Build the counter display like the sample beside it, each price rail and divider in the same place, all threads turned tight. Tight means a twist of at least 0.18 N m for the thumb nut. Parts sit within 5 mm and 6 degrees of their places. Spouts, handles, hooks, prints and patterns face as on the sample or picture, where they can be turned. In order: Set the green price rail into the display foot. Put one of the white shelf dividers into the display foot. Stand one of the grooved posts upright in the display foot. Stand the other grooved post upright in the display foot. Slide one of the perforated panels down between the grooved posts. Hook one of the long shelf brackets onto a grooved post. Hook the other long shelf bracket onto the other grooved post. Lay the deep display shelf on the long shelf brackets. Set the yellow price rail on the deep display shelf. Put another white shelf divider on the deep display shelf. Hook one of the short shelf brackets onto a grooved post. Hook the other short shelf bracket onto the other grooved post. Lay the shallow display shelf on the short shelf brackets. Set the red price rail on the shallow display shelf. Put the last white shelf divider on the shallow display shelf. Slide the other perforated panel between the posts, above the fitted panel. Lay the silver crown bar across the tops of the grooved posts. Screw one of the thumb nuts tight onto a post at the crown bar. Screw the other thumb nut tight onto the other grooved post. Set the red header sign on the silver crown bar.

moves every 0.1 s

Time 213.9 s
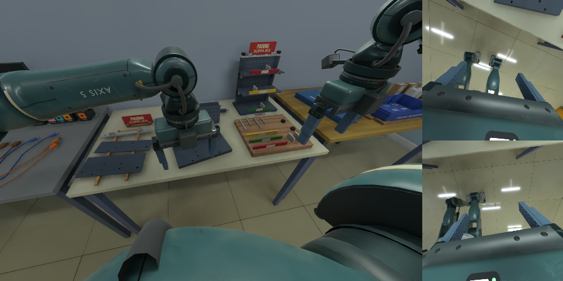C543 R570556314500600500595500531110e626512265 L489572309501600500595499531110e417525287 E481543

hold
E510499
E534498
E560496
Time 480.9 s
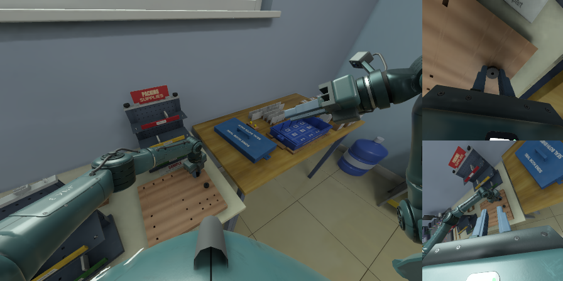C542 R554549329439564548579551534020e614577272 L485658359501600500568499573025e442573304 E500542

L500491500
L500480499
L499467496
L500458491e474479506
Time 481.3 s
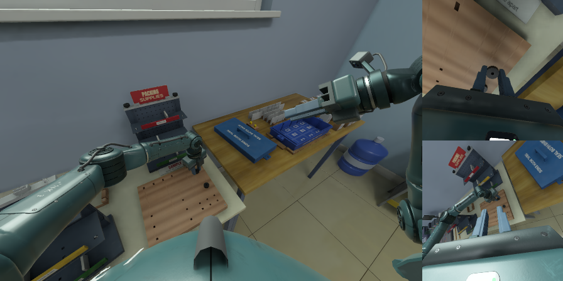C542 R554549329439564548579551534020e614577272 L485647357501600500568499573025e437570306 E500542

L500453483e470476505
L500452476e470477502
L499453471e472478500
L499454469
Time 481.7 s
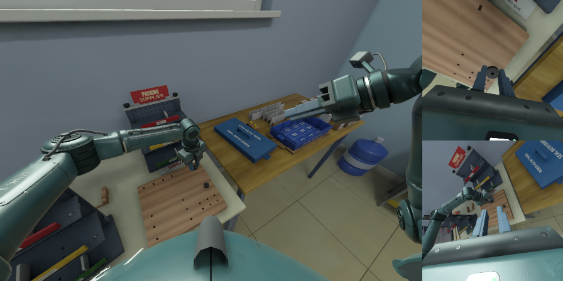C542 R554549329439564548579551534020e614577272 L485626347501600501568499573025e423560307 E500542

L500455469
L501455469
L501455469
L500455469
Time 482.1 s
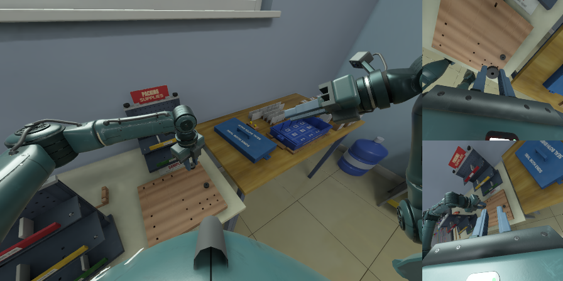C542 R554549329439564548579551534020e614577272 L485607334501600501568499573025e415552306 E500542

L500455469
L500455469e492478499
L500458471e496477500
L501463475
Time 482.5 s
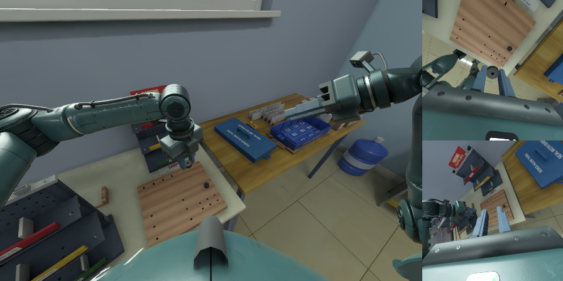C542 R554549329439564548579551534020e614576272 L484588321500600501568499573025e411543305 E500542

L501473482
L500482488
L500492494
hold
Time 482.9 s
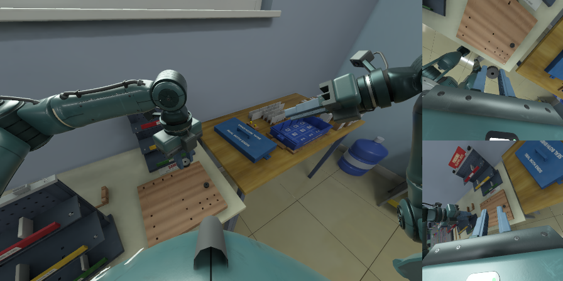C542 R554548329439564548579551534020e614576272 L484581316500600501568499573025e410539305 E500542

L501500500
hold
hold
B500502505
B500506513
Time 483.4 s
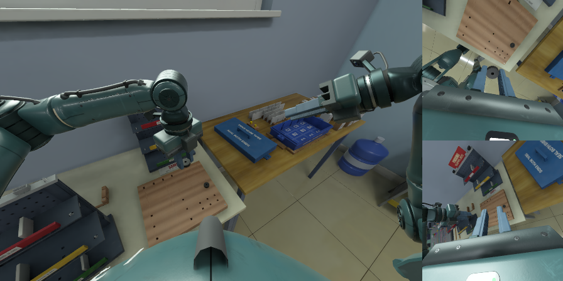C542 R554548329439564548579551534020e613576272 L484581316500600500568499573025e410539305 E500542

B500510523
B500513532
B499517541
B499520549
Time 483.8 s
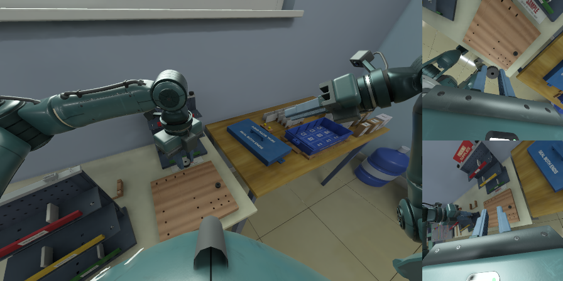C542 R554549329439564548579551534020e613576272 L484581316500600500568499573025e410539305 E500542

B499523556
B499526562
B498528568
B498530573
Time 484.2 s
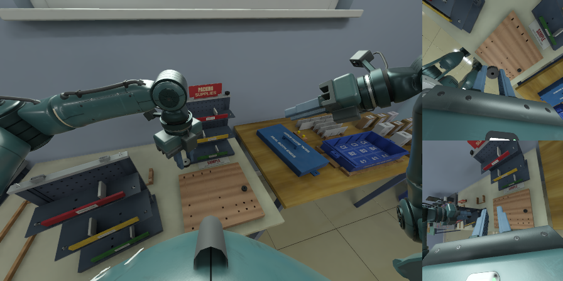C542 R554549329439564548579551534020e613576272 L484581316501600500568499573025e410539305 E500542

B498531577
B498532579
B497533580
B497533580
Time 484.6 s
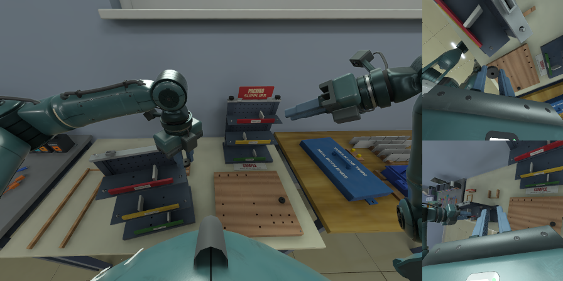C542 R554549329439564547579551534020e614576272 L484581316501600500568499573025e410539305 E500542

B498533580
B498532578
B498530575
B498529571
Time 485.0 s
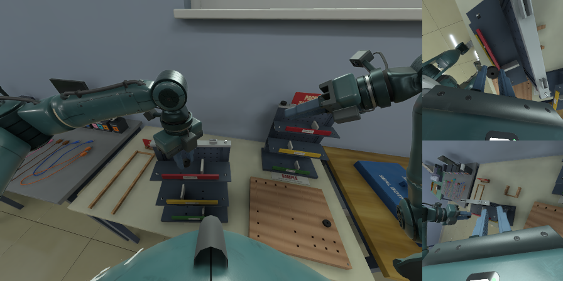C542 R554549329439564547580551534020e614576272 L484581316501600500568499573025e411539305 E500542

B498527565
B499524559
B499521552
B499518544
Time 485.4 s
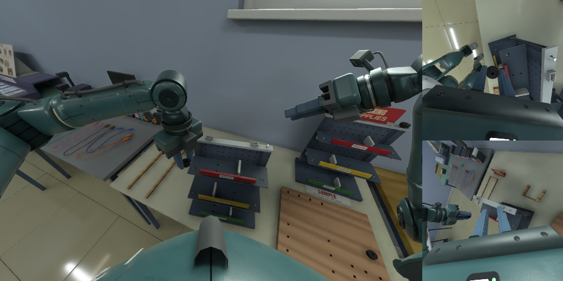C542 R554548329439564548580550534020e614576272 L484581316501600500568499573025e411539305 E500542

B500515536
B500511528
B500507518
B500504508
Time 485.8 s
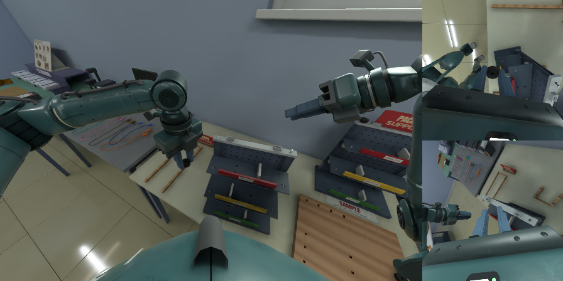C542 R554548329440564548580550534020e614576272 L484581316501600500568499573025e411539305 E500542

hold
hold
hold
hold
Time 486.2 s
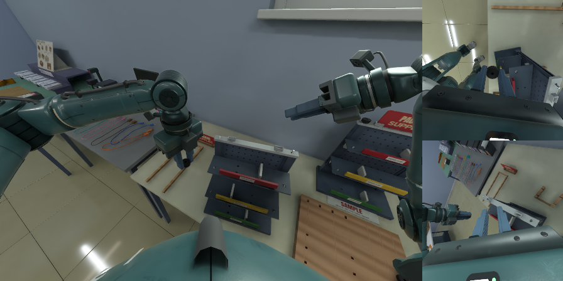C542 R554548329439564548579551534020e614576272 L484581316500600500568499573025e410539305 E500542

hold
L505496505500497500500
L510491511500493500500
L516485518500490500500
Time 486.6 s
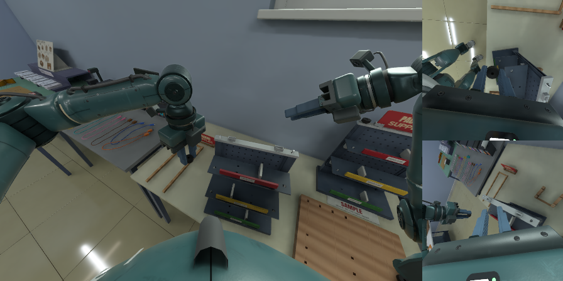C542 R554548329439564548580551534020e614576272 L487578319500600500563499578025e413538306 E500542

L522480523500487500500
L526477527500485500500
L528475530501484500500e532471507
L529473531501483500500e535469505
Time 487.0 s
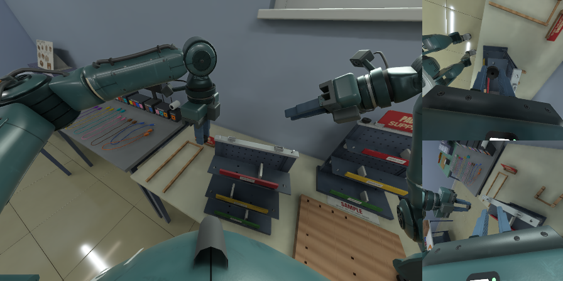C542 R554548329439564548580550534020e614576272 L499568331500600500544500590025e426529310 E500542

L528473530501483500500e538477504
L525479527501484500500
L522487524501484499500
L516500517501487499500
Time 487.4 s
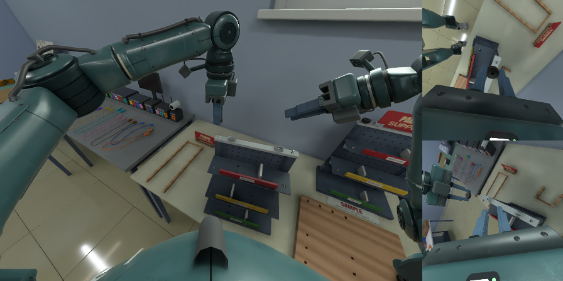C542 R554549329439564548580550534020e614576272 L510560342500600500521500598025e441522311 E500542

L510512511501491500500
L504516506501495500500
L501515502
L500509500500499500500
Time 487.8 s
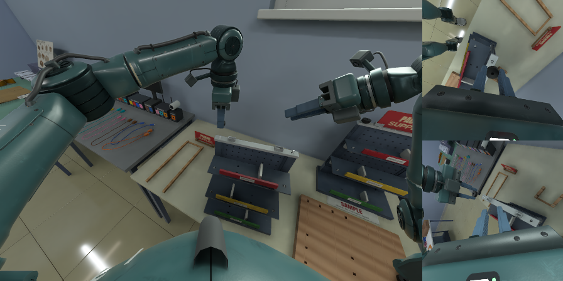C542 R554549329439564548580551534020e614576272 L511567344500600501514499599025e445525311 E500542

hold
hold
hold
hold
L500508500
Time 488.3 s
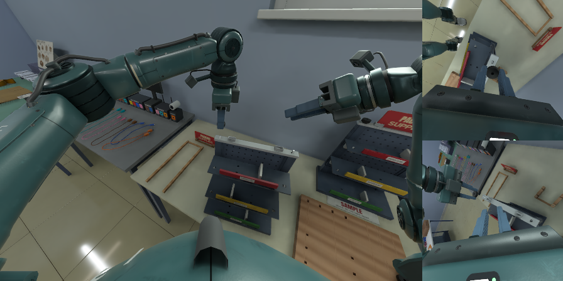C542 R554549329439564548579551534020e614576272 L512567344500600501514499599025e445525311 E500542

L500517500
L500519500
L500516500
L500514500
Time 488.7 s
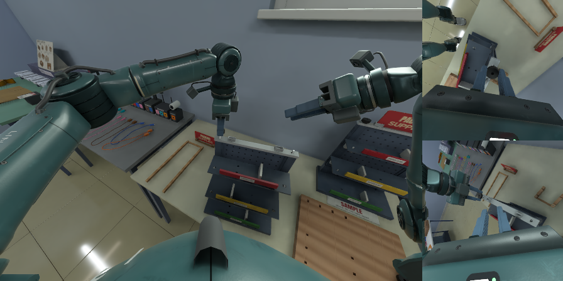C542 R554549329439564548579551534020e614576272 L512575344500600501514499599025e444529312 E500542

L500511500
L500509500
L500508500
L500505500
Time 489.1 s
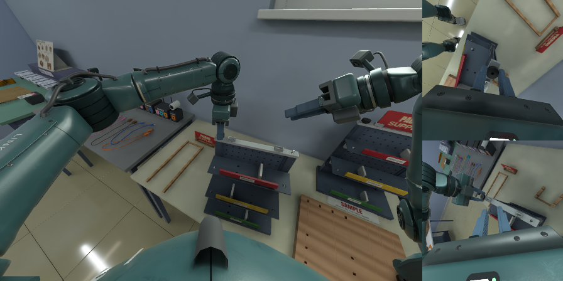C542 R554549329439564548579551534020e614576272 L512578344500600501514499599025e443532312 E500542

hold
hold
L500501500499523500500e501497500
L500501500500546500500
L500501500500555501500
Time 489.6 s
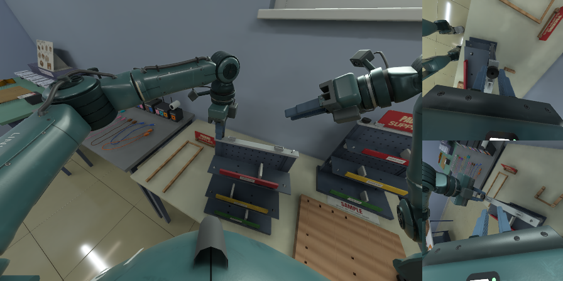C542 R554548329439564548579551534020e614576272 L512578344501600502545498589025e443531312 E500542

L500501500500556501500
L500501500500556501500e500500500
L500501499500556501500
L500501500500556501500
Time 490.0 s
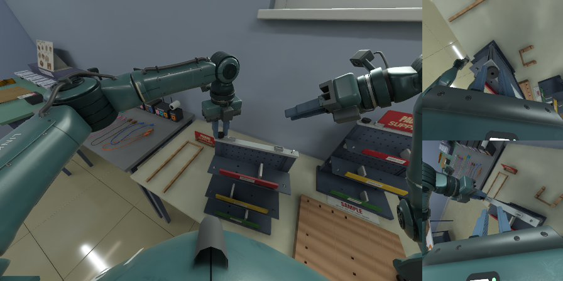C542 R554548329439564548579551534020e614576272 L512578344501600501597499526025e443532312 E500542

L500501500500555501500
L500501500500555501500e501500500
L500501499500556501500
L500501499501556501500
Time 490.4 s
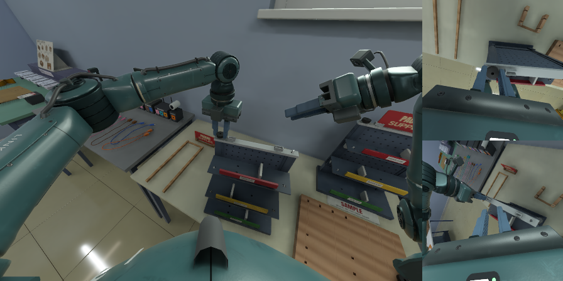C542 R554548329439564548579551534020e614576272 L512578344501600501584500446025e443532312 E500542

L500501500501555501500
L500502500500555501500e501499500
L499502500501556501500
L499501500501556501500
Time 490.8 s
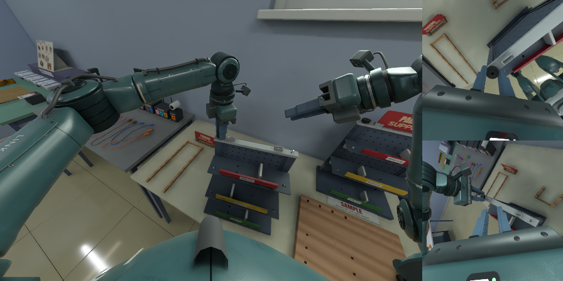C542 R554549329439564548579551534020e614576272 L512579344501600501517500401025e443533312 E500542

L500501500501555501500
L500501500501555501500e500500500
L500501500501556501500
L500502501501556501500
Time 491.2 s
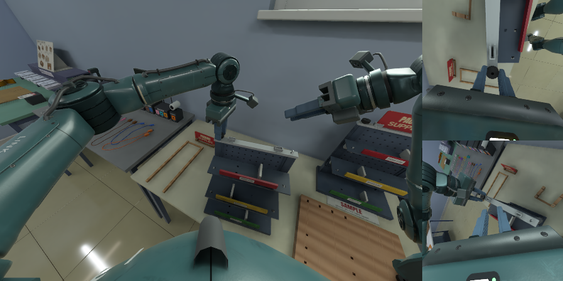C542 R554549329439564548580551534020e614577272 L512579344500600500439501421025e444534313 E500542

L500502501501556501500e498500499
L500501501501556500500
L500501501501555500500
L500501501501555500500
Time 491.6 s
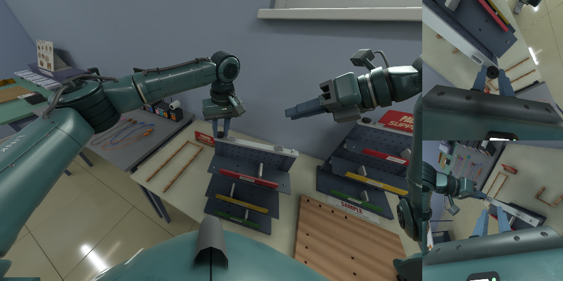C542 R554548329439564548579551534020e614576272 L512578344500600501400500492025e444533312 E500542

L500501500501556500500e498498500
L501501500500556500500
L501502501500552500500
L501501500500532500500
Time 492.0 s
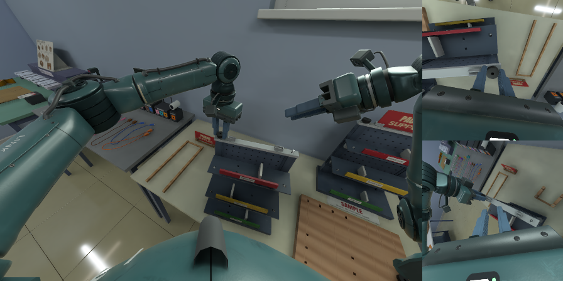C542 R554548329439564548579551534020e614576272 L512578344500600501426499567025e444533312 E500542

L500501500500511499500
L500501500500502499500
hold
L501501500500500500510
